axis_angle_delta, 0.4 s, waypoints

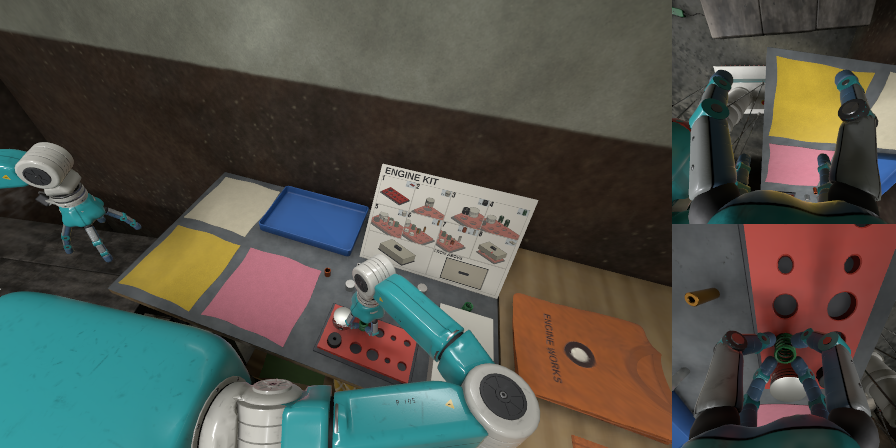R 344 -393 44, 0 0 -100, -58 82 0, 29, tips 0 -21 122, 19 0 121, 0 21 122, -21 0 122. L 343 268 203, 0 0 -100, 71 70 0, 126, tips 0 73 123, 73 0 123, 0 -73 123, -73 0 123. Base. Camera -24 -373 782, 68 12 -72, 20 -98 3

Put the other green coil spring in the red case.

right position: 0.4 -1.1 3.8; rotation: -0.06 0.94 0.33 1.2; gripper: 3.4; thumb: 0.0 -0.2 0.1; index: 0.4 0.0 0.2; middle: 0.0 0.3 0.1; ring: -0.3 0.0 0.1
left position: 0.0 0.0 0.0
